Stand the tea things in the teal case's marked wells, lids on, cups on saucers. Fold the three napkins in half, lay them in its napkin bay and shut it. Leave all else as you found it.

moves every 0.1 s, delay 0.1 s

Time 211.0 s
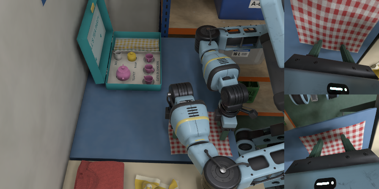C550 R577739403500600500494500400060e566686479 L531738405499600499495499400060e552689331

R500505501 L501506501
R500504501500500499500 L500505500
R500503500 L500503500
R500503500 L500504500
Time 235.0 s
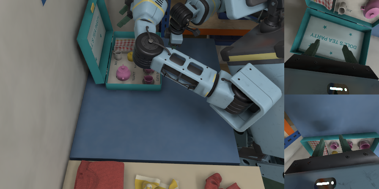C550 R534717502490598519500519402047e602674534 L475681512432572510495509401075e504659431

R515501484496497497500e501498502 L482472496496499513500
R514501484496497497505e502493502 L476472497497499512500
R512501485497497498500e503492502 L472475497497499510500
R511501487498497498500e501499501 L473478498498500509500
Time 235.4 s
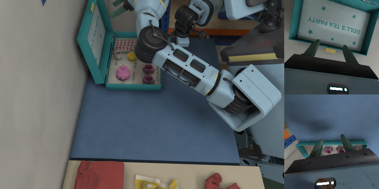C550 R540717494493599513506514401058e603673535 L467669510419559504496502400075e507654432

R509502490498498498500e500504501 L477485498498500507500
R506502492498499499500e500501500 L482489499499500505500
R503500496e500500500 L490492500500500503500
R501501499500499500503e500501500 L497498499
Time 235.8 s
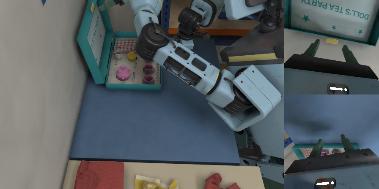C550 R544718490495599510509511401058e603672535 L457662509414550502497499400075e508651433

R500501500
R499499500500500500500
hold
hold
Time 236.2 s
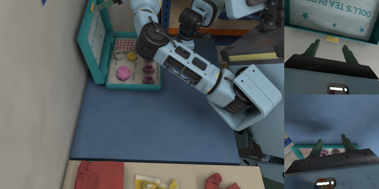C550 R544718489495599510510511401061e603672535 L456661509413550502497499400075e508651433

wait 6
L499500499 B499500499
L496500497500499500500 B498500497
R501500500 L494500495 B496500494
L491500493500498500500 B495500492
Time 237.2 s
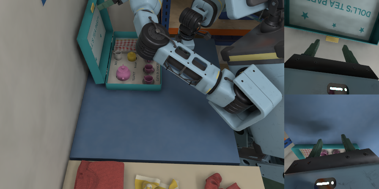C550 R545718489495599510509511401061e604672535 L456661509413550502497499400075e508651433

L489500490500498500500 B494500489
L487500488500497500500 B492500487
L485500487500497501500 B491500485
L484499485500497501500 B490500483
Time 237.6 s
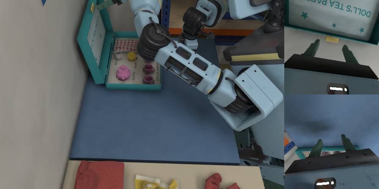C550 R549718491495599510505511401061e609672534 L456661509413550502497498400075e509652433

L482500484500496500500 B489500481
L480500483500496500500 B488500480
L479499481500496500500 B487501479
L478500480500495500500 B486501478
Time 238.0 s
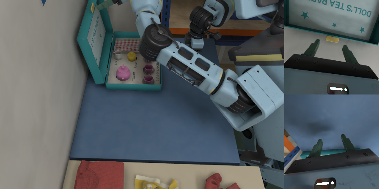C550 R556718492496599511500511401061e618672533 L456661509413549502497498400075e510653433

L477500479500495500500 B486500477
L477500479500495500500e496498489 B486500476
L478499481500496500500 B486500476
L477499480500496500500 B486500477
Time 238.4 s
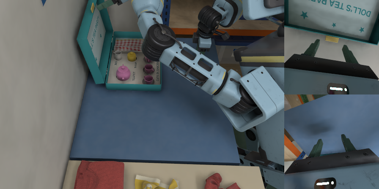C550 R565718493497599511493511401061e630673529 L456661509413549502497498400075e513653433

L477500480500495500500 B487500478
L479500481500495500500 B487501478
L480500483500496500500 B487501479
L481500483500496500500 B488500481
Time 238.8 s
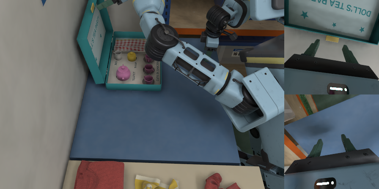C550 R574718494497599511486511402061e641673525 L456661509413550502497498400075e515654434

L482500484500496500500 B490500482
L485500487500497501500 B491500484
L486501489500498501500 B491500486
L488501489500498500500 B492500488
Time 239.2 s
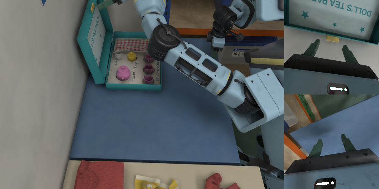C550 R581718494498599511481511402061e650673521 L456661509413549502497498400075e517655435

L491499491500498500500 B494500490
L493500495 B496500493
L495501497500499500500 B498500496
hold
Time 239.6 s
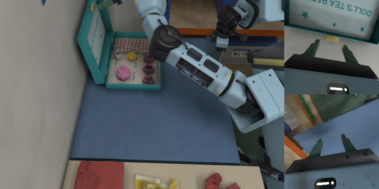C550 R584718493498599511478511403061e654673519 L456661509413549502497498400075e518655435

hold
hold
L500500500
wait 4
R506498503499499500504 L498501500
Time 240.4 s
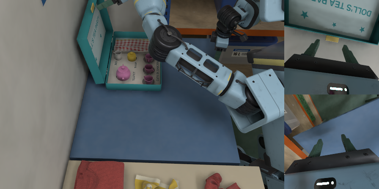C550 R584718493498599511478511403061e655673519 L456661509413549502497498400075e518655435

R514496507499498500513 L496502500
R521494510498497500500 L495503500501500500500
R526492512498496499508 L494504500
R528492513497496499500e527496514 L492505499
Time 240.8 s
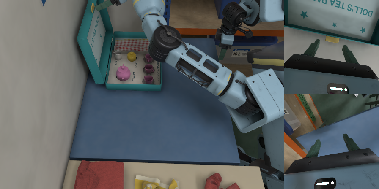C550 R591716497498600509482509402081e660672522 L454662509413549502497499400075e518656435

R527492513497496499509e531487513 L492505500501500500500
R527492513497496499500e530487511 L492504500
R528491513498496499509 L492503500
R528492513497496499500 L492505500
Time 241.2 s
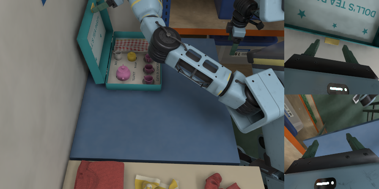C550 R603712502499600505488505401098e673668528 L450664508413549503497500400075e518657435

R527492514497496499506 L493504501
R525493512498496499500 L494504500
R522494510498497499504 L494503500
R517495507498498499500 L495503500
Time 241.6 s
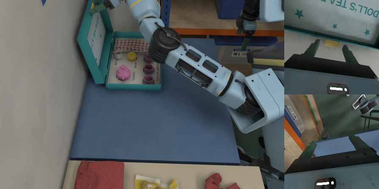C550 R614709507499600502494502400110e685669531 L447666509413549503497500400075e518658436

R512497506499498499500 L497502500
R506498503 L498501500
L499500500
hold
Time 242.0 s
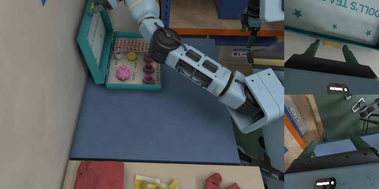C550 R619707509500600500496500400110e691669532 L446667509413549503497500400075e518659436

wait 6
L500500500500500500495
hold
L500500500500500500495
L500500500500500500495
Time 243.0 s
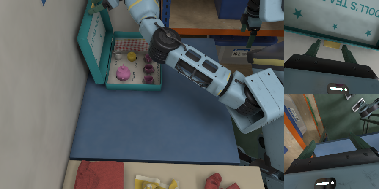C550 R619707509500600500496500400110e690669532 L446667509413549503497500400070e518659436

hold
L500500500500500500495
hold
L500500500500500500495
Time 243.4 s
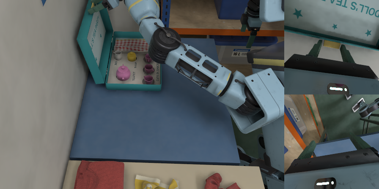C550 R619707509500600500496500400110e690669532 L446667509413549503497500400060e518659436

hold
L500500500500500500495
hold
L500500500500500500495
